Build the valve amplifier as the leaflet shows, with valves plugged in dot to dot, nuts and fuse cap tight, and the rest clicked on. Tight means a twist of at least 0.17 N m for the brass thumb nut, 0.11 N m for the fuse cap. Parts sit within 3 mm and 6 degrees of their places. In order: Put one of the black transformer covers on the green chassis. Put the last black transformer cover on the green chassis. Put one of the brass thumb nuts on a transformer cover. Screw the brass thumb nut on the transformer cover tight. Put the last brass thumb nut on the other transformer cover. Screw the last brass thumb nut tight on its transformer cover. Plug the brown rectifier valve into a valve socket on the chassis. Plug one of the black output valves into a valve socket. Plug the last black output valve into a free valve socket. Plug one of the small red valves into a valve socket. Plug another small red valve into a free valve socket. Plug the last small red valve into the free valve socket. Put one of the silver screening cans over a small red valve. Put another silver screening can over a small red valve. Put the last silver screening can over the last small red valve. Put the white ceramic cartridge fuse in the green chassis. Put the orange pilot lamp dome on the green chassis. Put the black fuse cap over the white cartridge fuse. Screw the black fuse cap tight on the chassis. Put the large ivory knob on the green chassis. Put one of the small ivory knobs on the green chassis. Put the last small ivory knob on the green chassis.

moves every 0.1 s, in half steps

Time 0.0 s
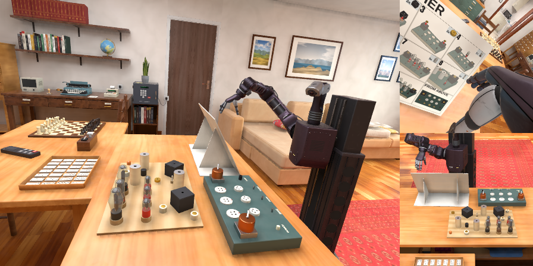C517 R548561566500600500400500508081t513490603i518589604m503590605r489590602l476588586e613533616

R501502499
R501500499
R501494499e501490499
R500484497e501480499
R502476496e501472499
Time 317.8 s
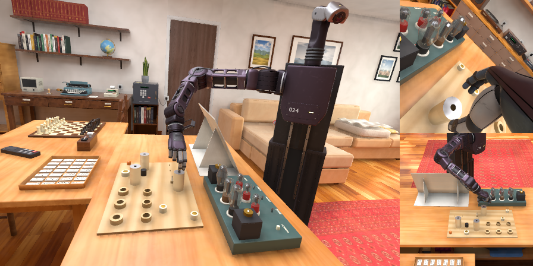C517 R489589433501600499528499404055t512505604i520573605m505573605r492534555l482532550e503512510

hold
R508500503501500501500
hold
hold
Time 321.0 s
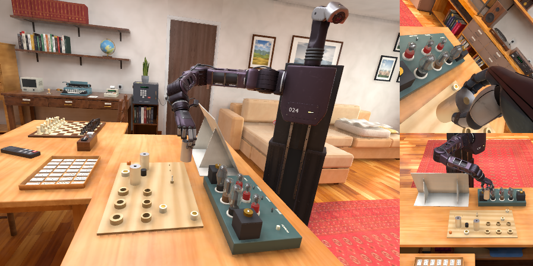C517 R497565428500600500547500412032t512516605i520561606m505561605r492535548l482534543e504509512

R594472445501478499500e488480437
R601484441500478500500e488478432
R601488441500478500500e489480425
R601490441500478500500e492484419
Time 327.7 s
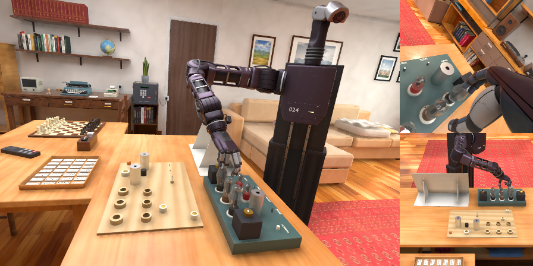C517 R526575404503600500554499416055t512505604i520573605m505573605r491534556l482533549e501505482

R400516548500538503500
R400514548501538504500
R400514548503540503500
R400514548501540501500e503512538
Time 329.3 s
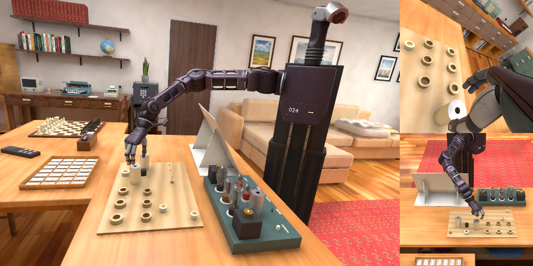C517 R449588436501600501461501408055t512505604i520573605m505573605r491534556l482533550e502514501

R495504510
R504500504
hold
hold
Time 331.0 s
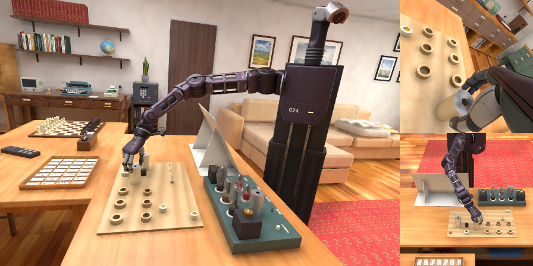C517 R446598437500600501460501408046t513510604i520569605m505569605r491534556l482533550e502520497

R510506502t500505500i500495500m500495500
Ri500495500m500495500
Rt500504500i500495500m500495500
Rt500504500i500495500m500495500
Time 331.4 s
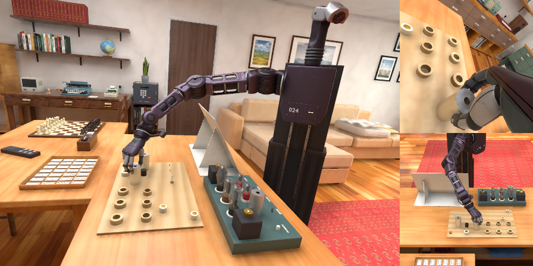C517 R446599437500600501460500408036t513514604i520562605m505563606r491534556l482533550e502521496

Rt500504500i500495500m500495500
Rt500501500i499499500m500499500
Rt501508499i499497499m500497499r500500499
Rt501515497i499494498m500494497r500500497l500500498
Rt501519496i499491498m500492497l501500498
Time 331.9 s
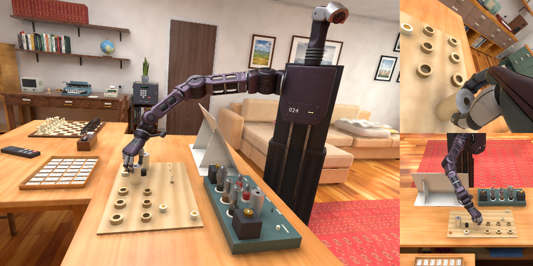C517 R446599437500600501460500408033t513515604i520561605m505561605r491534554l482533549e502521496

hold
Rt501518496i499490498m500491498r500500498l501501498
R510490502t502518496r500500498
R510484502r500500498l500500498
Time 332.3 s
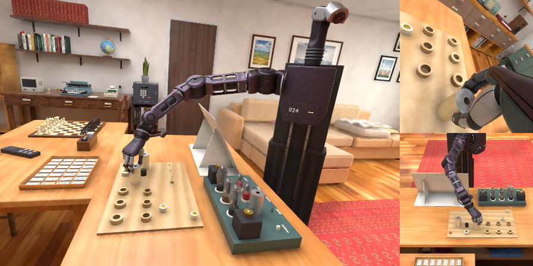C517 R446599437500600501460500408032t512516604i520561605m505561605r491534552l482534547e502521496

R513470502
R517450498500496500500r500500498l500500498
R530432485500488500500
R552424470501476501500
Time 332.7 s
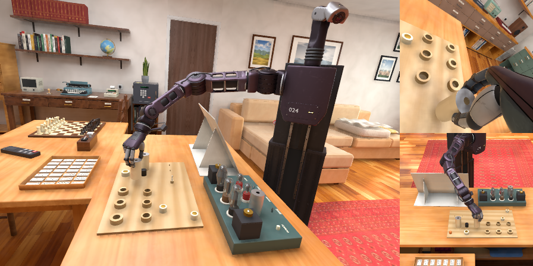C517 R448591436500600500463500407032t512516604i520561605m505561605r492534550l482534545e502517499

R573432455501468501500r500501498l500501498
R589448446503462500500e498482483
R601462441501462499500e497486473
R606468441501460499500e495490466
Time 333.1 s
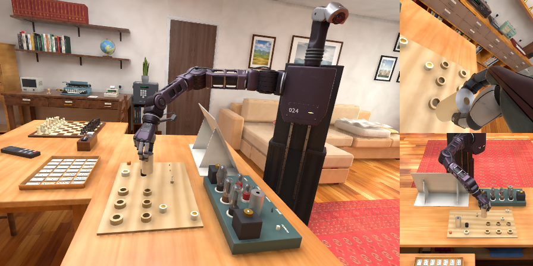C517 R462580425499600500486500401032t512516604i520561605m505561605r492535548l482535543e501511501

R609470447501460499500
R610470451500462500500r500501499
R613470457500462500500
R614470461500462500500
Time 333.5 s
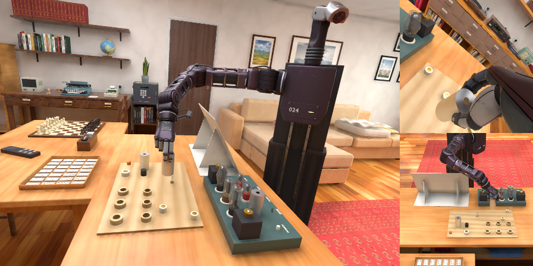C517 R483574415499600500513500401032t512516604i520561605m505561605r492535547l482535543e501509498

R616472468501462499500
R615472474501462499500
R618472479500460500500
R618472485500462500500e501484463
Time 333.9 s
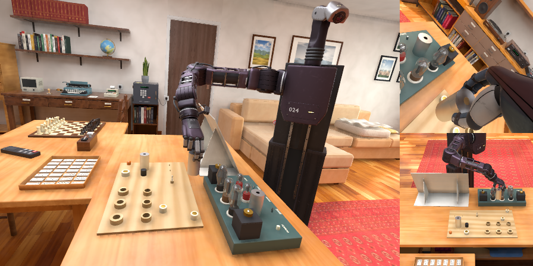C517 R505569409498600500539501408032t512516604i520561605m505561605r492535547l482535543e501508494

R621472488500462500500e500482462
R620470494501462499500e501484463
R620474502501462499500e503488462
R619476506500462500500
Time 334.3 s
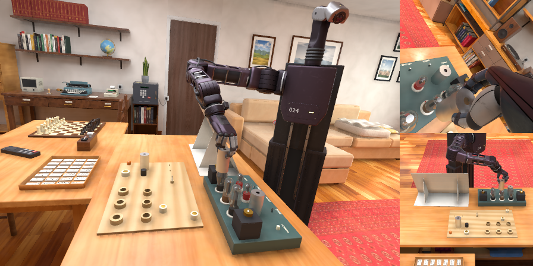C517 R528563407498600500562501422032t512516604i520561605m505561605r492535547l482535543e501503487

R613492509500462500500
R600518510501464499500
R572538509501472499500
R541546505500480500500
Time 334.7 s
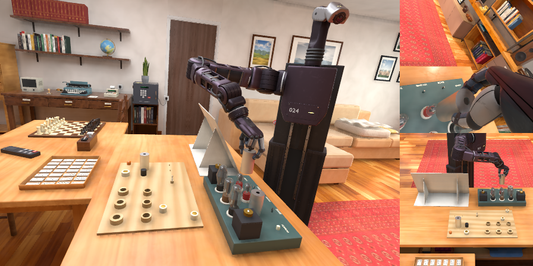C517 R547565408498600500579501439032t512516604i520561605m505561605r492535547l482535543e502503479

R520542503500486500500
R510534505
R507522504
hold
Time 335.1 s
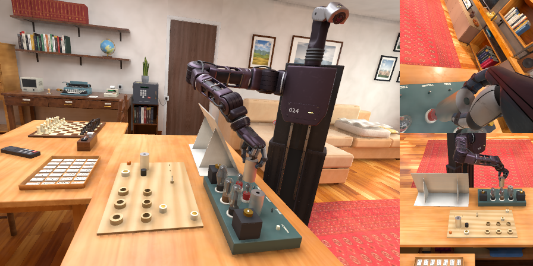C517 R549571409499600500583501444032t512516604i520561605m505561605r492535547l482535543e502506476

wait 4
R507502502
hold
hold
hold
R507514502500500500500
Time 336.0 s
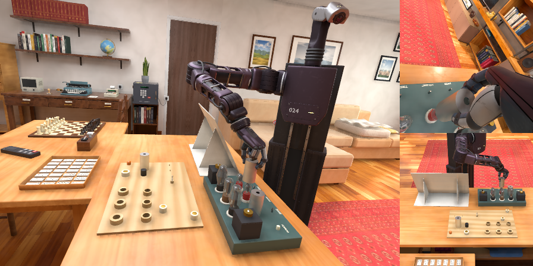C517 R549572409499600500583501444032t512516604i520561605m505561605r492535547l482535543e502507476

R507528502500498500500e499516501
R506544503e500520497
R506556503500500500500e502526493
R507564502
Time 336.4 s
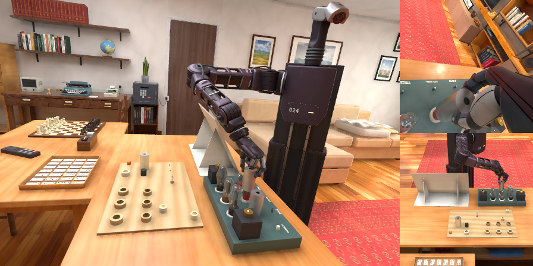C517 R549581409499600500583500445032t512516604i520561605m505561605r492535547l482535543e503509474

R507562502
R506542503
R506524503
R506512503
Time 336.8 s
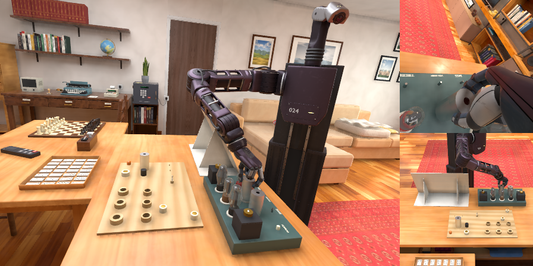C517 R549589409499600500583500445032t512516604i520561605m505561605r492535547l482535543e503514472

R507510502
R507508502
hold
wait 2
R507504502
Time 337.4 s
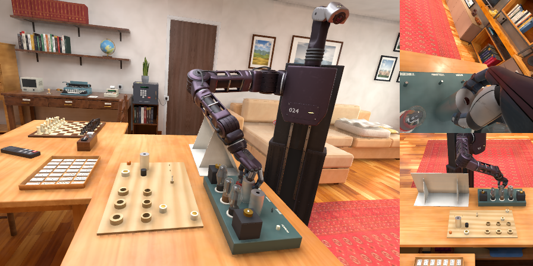C517 R549590409499600500583500445032t512516604i520561605m505561605r492535547l482535543e503515472

R507508502
R506512503
R507512504
hold
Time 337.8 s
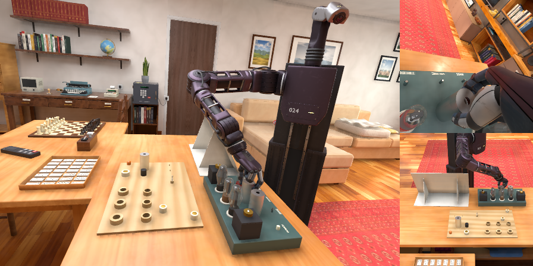C517 R549591409499600499583500444032t512516604i520560605m505561605r492535547l482535543e503515471

hold
hold
R507502504
R507498504
R507498504
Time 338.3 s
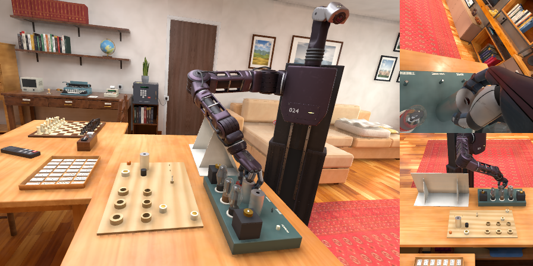C517 R549591409499600500583500445032t512516604i520561605m505561605r492535547l482535543e503515472

R507498504
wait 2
Rt501510499i499495500m500496499
R508500503t501500500i500499500m500499500
Rt500498500i500502500m500502500
R507502502t500496500i500504500m500504500
R506502503t500491500i500511500m500511500r500500501l500500501
Rt501491500m500511500r500499505l500499504
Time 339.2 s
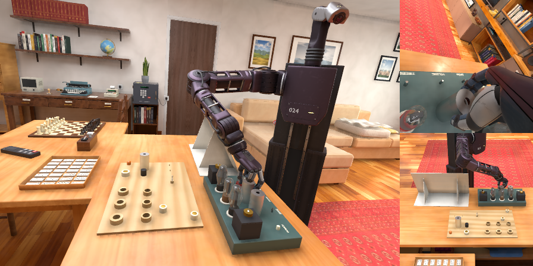C517 R549591409499600500583500445043t512511605i520566606m505567606r492535547l482535543e503515472

Rt501494500m500507500r500499504
Rt500498500l500499502
Rr500500502l501499503
R507488502
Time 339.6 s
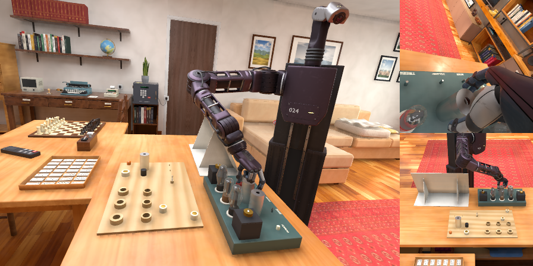C517 R549591409499600500583500445056t512505605i520573605m505573606r492534552l482533548e503515472

R506464503500502500500r500500502l501499502
R497438506500512500500r500500502l500500502
R483420511501524501500e487460548
R460428519501532501500r500500502e490462568
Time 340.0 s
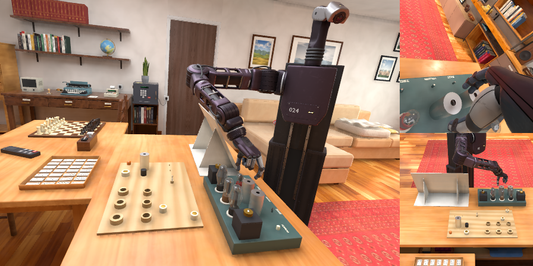C517 R546577410499600500577500436056t512505605i520573605m505574606r492534554l482533550e502510477

R431456529500536500500e490482586
R408488537500538500500
R400506542500538500500
R401514544501538501500
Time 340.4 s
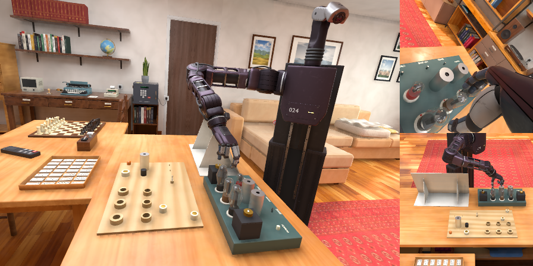C517 R527575417500600499558499418056t512505605i520573605m505574606r492534555l482533550e501508494

R404516544501538501500
R407514547501538501500
R407514550501538501500
R407514552501538501500
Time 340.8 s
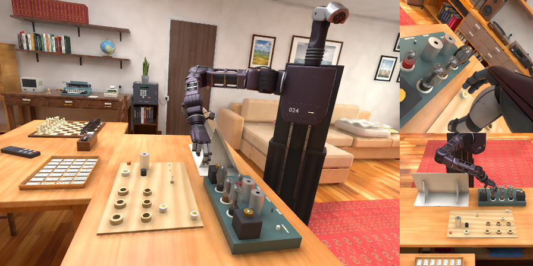C517 R509577425500600500537500407056t512505605i520573605m505574606r492534555l482533550e503511509

R408514554500538500500
R412514555500538500500
R412514558501538501500
R413514560501538501500
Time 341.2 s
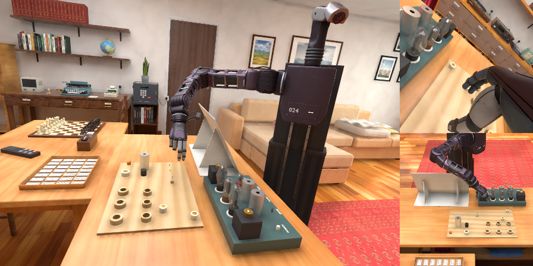C517 R490580436500600500511500401056t512505605i520573605m505574606r492534555l482533550e506512519

R413512563501538501500
R418512564500538500500
R419512566500538500500
R420512567501538501500
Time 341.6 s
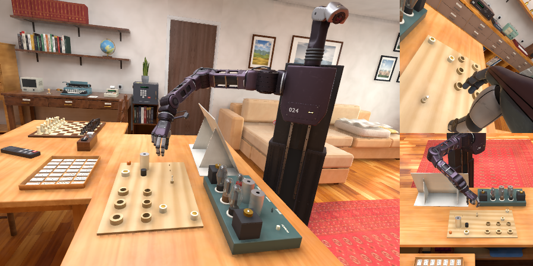C517 R469583450501600500481500402056t512505605i520573605m505574606r492534555l482533550e508512524

R420512570500538503500
R429514567501536501500
R439514560500532500500
R452516551501526501500
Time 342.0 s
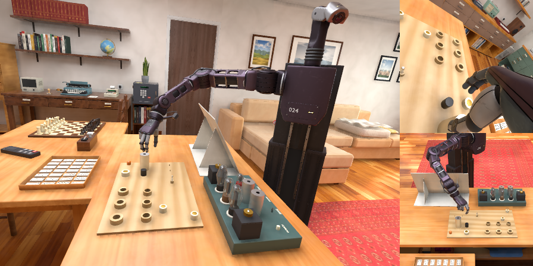C517 R453586463501600499459500409056t512505605i520573605m505574606r492534555l482533550e509512526

R466514537501520501500
R479512525501512501500
R490508518
R497506511
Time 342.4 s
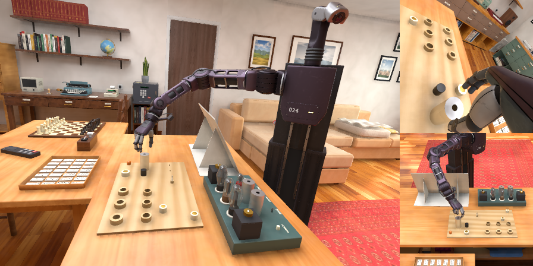C517 R447589468500600500453500412056t512505605i520573605m505574606r492534555l482533550e508513524

hold
hold
R511494500
hold
R511498500
